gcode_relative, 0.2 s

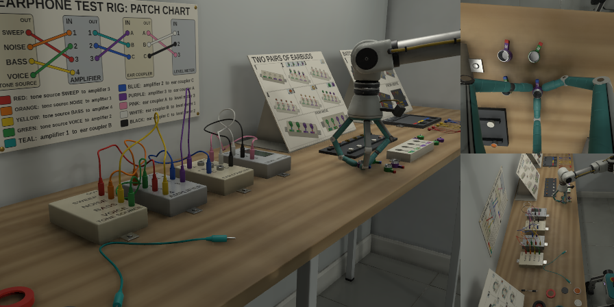R 523 -545 -20, 0 0 -100, 46 89 0, 20, tips 0 -16 167, 14 9 167, -15 8 167. Base. Camera 66 516 318, 62 -75 -25, -77 -64 0

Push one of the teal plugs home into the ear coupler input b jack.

G91 G1 X0.3 Y-0.3 Z1.4 A0.0 B0.0 C0.0 S22.2
M100 (thumb) 0.0 -1.2 0.0
